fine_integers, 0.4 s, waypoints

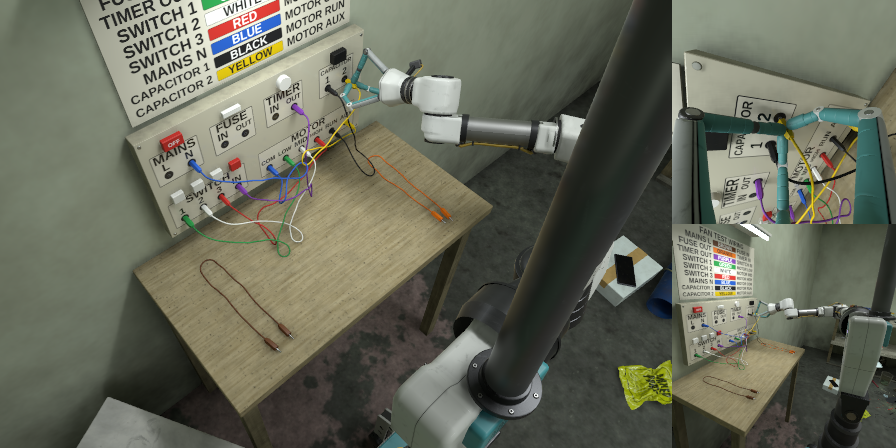R 740 -419 247, 92 9 -38, -39 21 -90, 5, tips 0 -4 163, 11 4 167, -11 4 167. Base. Camera -17 295 1036, 44 -41 -80, -66 -75 1
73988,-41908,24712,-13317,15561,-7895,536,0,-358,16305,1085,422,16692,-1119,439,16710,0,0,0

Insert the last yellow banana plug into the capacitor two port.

75237,-42010,24810,-13315,15565,-7898,0,0,87,16078,-378,-213,15892,481,-280,15811,-3,-7,0
